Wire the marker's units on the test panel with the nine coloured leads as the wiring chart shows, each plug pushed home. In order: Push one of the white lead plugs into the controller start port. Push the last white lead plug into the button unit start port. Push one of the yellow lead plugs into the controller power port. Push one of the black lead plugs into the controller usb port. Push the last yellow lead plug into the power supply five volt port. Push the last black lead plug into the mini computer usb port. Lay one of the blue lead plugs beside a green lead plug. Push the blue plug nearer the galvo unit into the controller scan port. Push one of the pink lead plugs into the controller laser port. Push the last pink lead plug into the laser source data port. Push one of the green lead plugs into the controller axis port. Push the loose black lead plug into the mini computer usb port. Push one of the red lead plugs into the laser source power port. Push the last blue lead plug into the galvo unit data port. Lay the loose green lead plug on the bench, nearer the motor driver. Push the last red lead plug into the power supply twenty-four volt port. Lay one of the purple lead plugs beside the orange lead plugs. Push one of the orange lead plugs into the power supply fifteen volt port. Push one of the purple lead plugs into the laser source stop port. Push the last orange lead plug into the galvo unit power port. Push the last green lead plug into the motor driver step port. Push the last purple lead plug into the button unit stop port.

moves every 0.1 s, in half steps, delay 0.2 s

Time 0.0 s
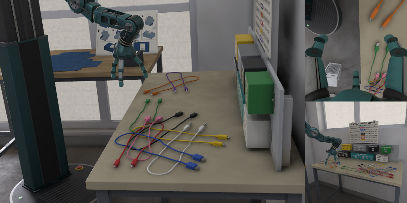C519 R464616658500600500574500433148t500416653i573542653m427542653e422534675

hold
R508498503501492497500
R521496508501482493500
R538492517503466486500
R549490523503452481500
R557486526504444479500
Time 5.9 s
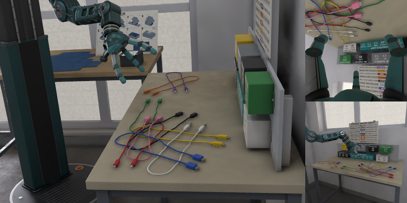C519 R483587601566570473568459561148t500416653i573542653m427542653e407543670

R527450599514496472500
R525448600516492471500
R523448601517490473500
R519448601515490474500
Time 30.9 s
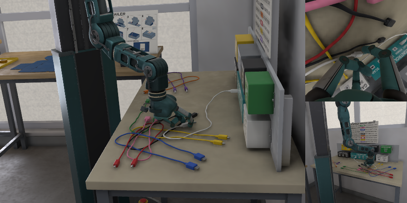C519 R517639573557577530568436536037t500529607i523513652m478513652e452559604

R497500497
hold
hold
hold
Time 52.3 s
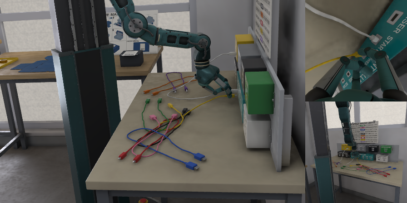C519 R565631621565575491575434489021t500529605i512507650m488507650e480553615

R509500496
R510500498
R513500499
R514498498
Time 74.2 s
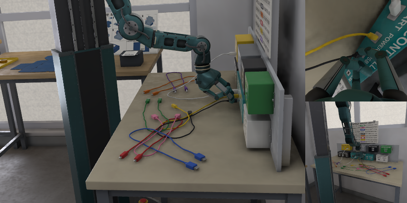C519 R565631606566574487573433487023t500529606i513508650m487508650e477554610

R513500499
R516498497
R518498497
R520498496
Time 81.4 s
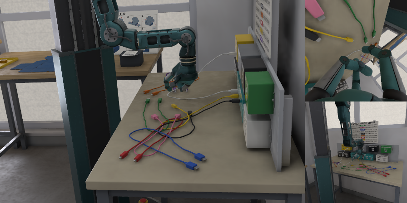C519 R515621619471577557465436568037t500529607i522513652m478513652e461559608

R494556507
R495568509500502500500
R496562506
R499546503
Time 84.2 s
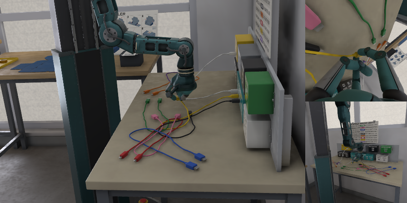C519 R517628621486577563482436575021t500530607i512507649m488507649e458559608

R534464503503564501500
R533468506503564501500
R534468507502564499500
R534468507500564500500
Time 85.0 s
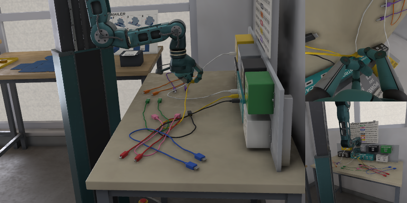C519 R533613623543576549550435557021t500530607i512507649m488507649e451560609

R537472510502562499500
R539472510502562499500
R541472511502560499500
R546474511502560499500
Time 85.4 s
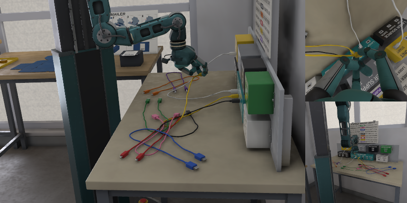C519 R541607624560576526570435529021t500530607i512507649m488507649e453559610

R560474507502562499500
R571478504500560500500
R574486501500542500500
R566498496500520500500
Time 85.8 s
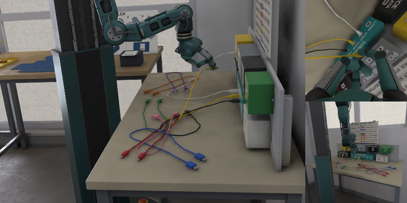C519 R553602626566575498575434496021t500529607i512507649m488507649e465558613

R545502494502508499500
R524502494
R507500497
hold
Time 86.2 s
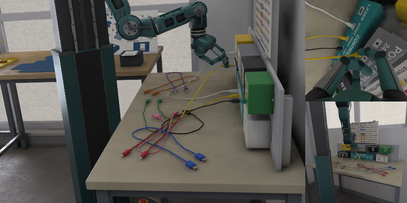C519 R564602625565575491574434488021t500530607i511507649m488507649e475555615

hold
hold
hold
hold
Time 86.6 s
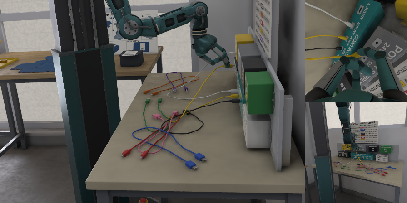C519 R564601625566575492574434488021t500529607i511507649m488507649e475555615

hold
hold
R501498497498500501500
R502498495
R503496492
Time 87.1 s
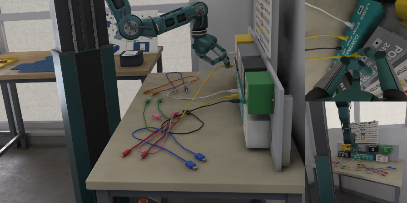C519 R564601624565575491574434489021t500530607i511507649m488507649e475555615

R503496492500502500500
R503494492
R503494492
R503494492498500501500
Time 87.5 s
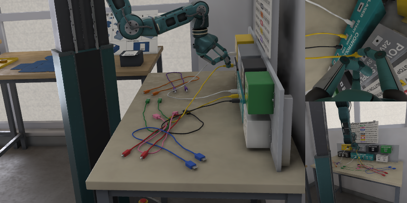C519 R565601623565575491574434488021t500529607i511507649m488507649e476555615

R503496492
R505498491
R508498492500502500500
R508500494
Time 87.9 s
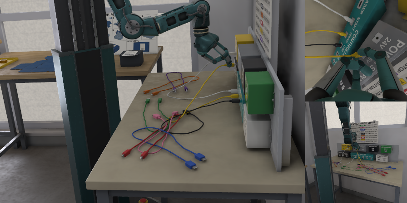C519 R565600621565575490574434489021t500530607i511507649m488507649e477554614

R509500496
R510500498
R511498500
R513498499
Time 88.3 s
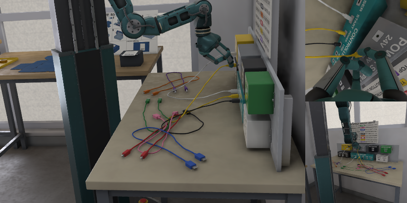C519 R567600620565575489574434488021t500530607i511507649m488507649e478554614

R514500498
R517500499
R519500498
R523498497
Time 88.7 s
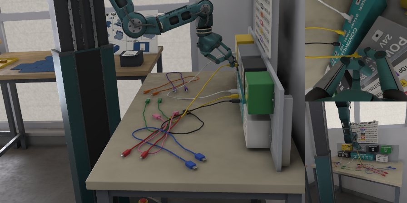C519 R568600620565576489575435488021t500529607i511507649m488507649e480553614

R524498496t500500498
R527500497
R527502497t500500499
R527500497t500500501
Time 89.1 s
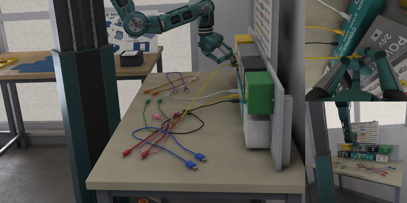C519 R570600620564576489575435488021t500530605i511506649m488507649e482552614

R504502500500500500500
R504500500
hold
hold
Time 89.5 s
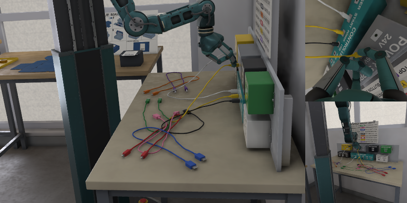C519 R569600620565576489575435488021t500530606i511506649m488507649e481552614

hold
hold
R504498500499500498500
R502498499
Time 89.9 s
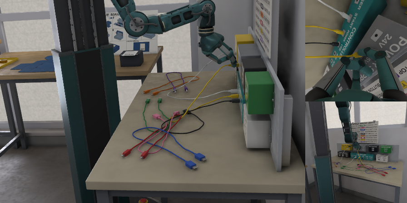C519 R569600620564576489575435488021t500530606i511506649m488507649e481552614

hold
hold
Ri499500497m501500497
Ri509505498m491505498
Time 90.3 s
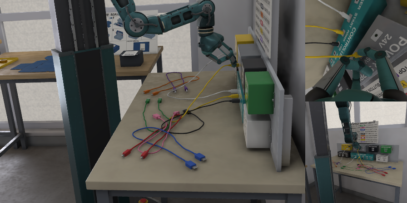C519 R569600620565576489575434488021t500530606i511506649m488507649e480553614

hold
Ri509505498m491505498
R498502501t500500499i509505502m492505502
Rt500500498i504503504m497502504
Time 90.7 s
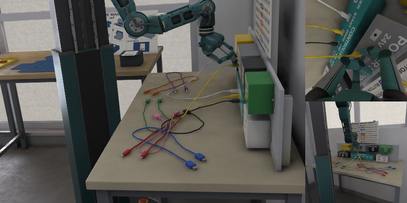C519 R570599620565575489574434488033t500529606i519511646m480512647e481553614

Ri500500504m501499504
Rt500499500i498499504m502499503
Rt500500501m502499502
hold
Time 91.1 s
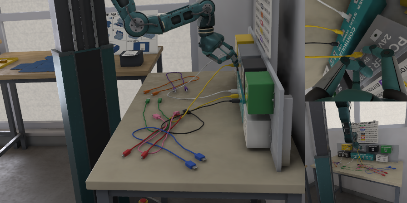C519 R570600620565575489574434488038t500529604i523513651m477513651e481553615

Rt500500502
Rt500500501
R496498500
R479486502
R457476507502496499500
R423486513502484499500
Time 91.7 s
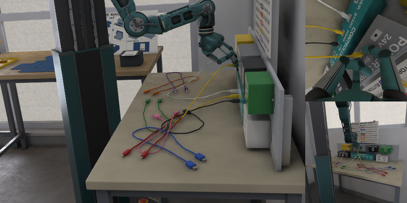C519 R569599620565575489575434488037t500529606i522513652m478513652e479553614

R397504513501468502500
R393516504499454503500
R408522493501446502500
R432524483501446502500
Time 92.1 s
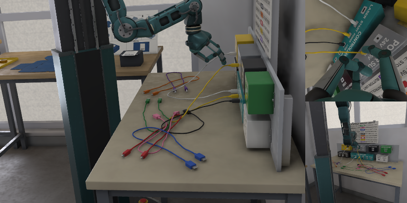C519 R555597622565576497576435497037t500529606i522513652m478513652e467557613

R451522477501446502500
R466518475498446501500
R472518475498448501500
R475518472500448500500
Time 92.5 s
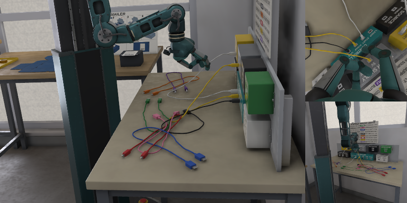C519 R538602619559576526571435529037t500529606i522513652m478513652e451560609

R475518472500448500500
R477516473499446498500
R481518471497444499500
R483522470498442501500
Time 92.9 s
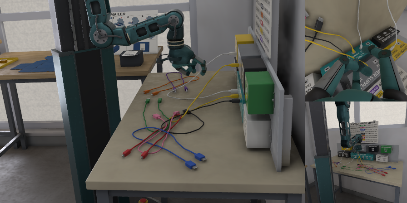C519 R533605615548576544557435551037t500529606i522513652m478513652e451560609

R485526469498440501500
R487528469500438500500
R489532470500438500500
R492536471497438499500
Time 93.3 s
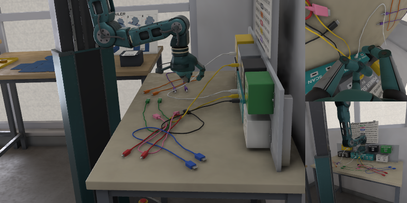C519 R529610609526576559531435570037t500529606i522513652m478513652e457559606

R495538472497440499500
R496532476498450501500
R497524484500464500500
R498514490499478498500
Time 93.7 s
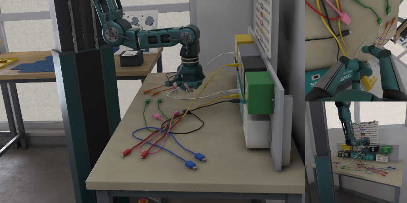C519 R526618602494576565493435576037t500529606i522513652m478513652e468557601

R498508494497488499500
hold
hold
R500500500500500500500
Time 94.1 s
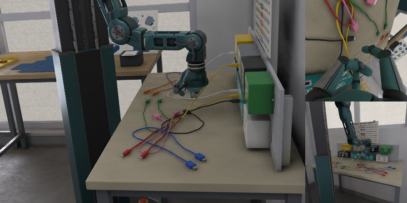C519 R526621600485576563482435574037t500529606i522513652m478513652e470556600

R500500500
hold
hold
R500506504500494500500
R499516509500486500500
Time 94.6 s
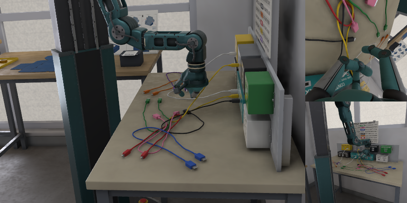C519 R526621600485576563482436574037t500529606i522513652m478513652e470556600

R500526515500478500500
R499534518500474500500
R498536520499472498500
R497536519499472498500
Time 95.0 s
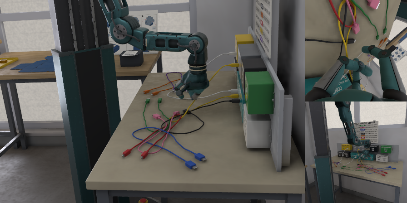C519 R525625602477576561473435572037t500529606i522513652m478513652e473555601

R497538514500478500500
R499540509500484500500
R502540504
R504538498
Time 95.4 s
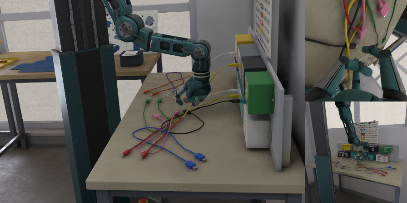C519 R524632605468576556462435566037t500530606i522513652m478513652e477554601

R505524491
R507508486
R507500486
R505500491
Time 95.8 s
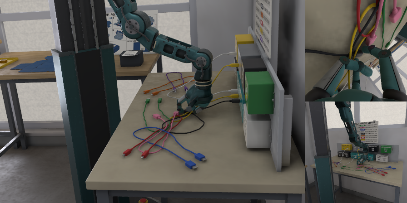C519 R525639605465576555460435564037t500530606i522513652m478513652e482552600

hold
hold
R500500500
hold
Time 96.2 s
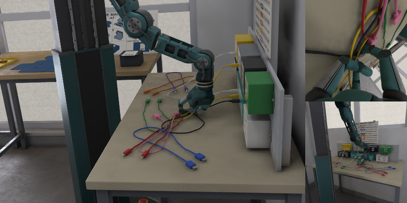C519 R526639603466576555459436565037t500530606i522513652m478513652e484551599

hold
Ri490494500m511494499
Ri484490494m516491494
Ri481489491m518490492
Ri484491490m518489488
Rm518490488
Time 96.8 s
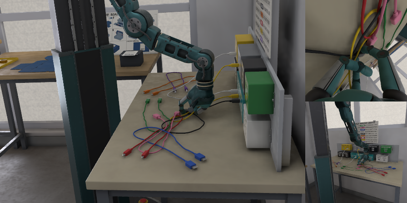C519 R526639603466576555460435565025t500530606i516509652m487508650e484551599

hold
Rm516491490
hold
hold
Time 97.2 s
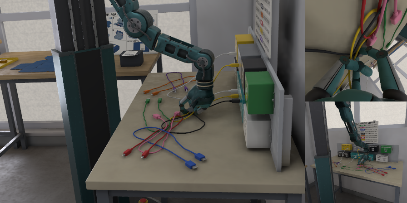C519 R526639603466576555460435565024t500529606i516509651m489506649e484551599

hold
R494492511
R488478523
R483450536
R480424539500502500500
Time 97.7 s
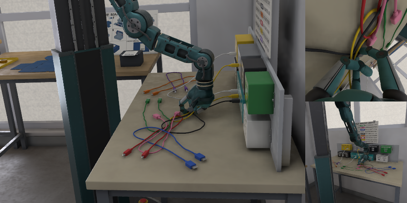C519 R525638605466576555459436565024t500530606i516509651m489506649e480553601

R482406525500514500500
R493402503501528502500
R505424481503546501500
R512454467503558501500
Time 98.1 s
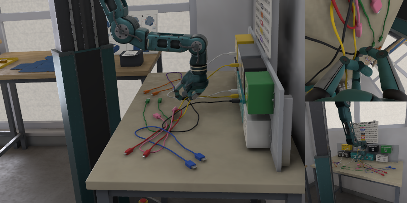C519 R522622610471578556463437568024t500529606i516509651m489506649e468557605

R513472460503564501500
R513476460501564502500
R513480460501564502500
R514482461500564500500
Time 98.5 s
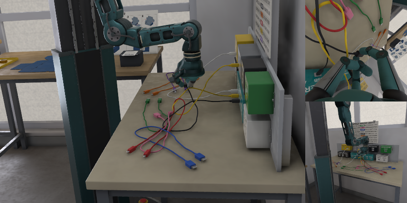C519 R525612604496577564494436577024t500529606i516509651m489506649e464558603

R515486463500564500500
R516486465500562500500
R517486464500562500500
R517486464500562500500
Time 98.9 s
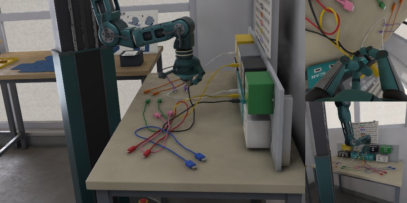C519 R529609596525577559530436571024t500529606i516509651m489506649e460558603

R518486466500564500500
R519484468500564500500
R521486467500564500500
R523486468500564500500
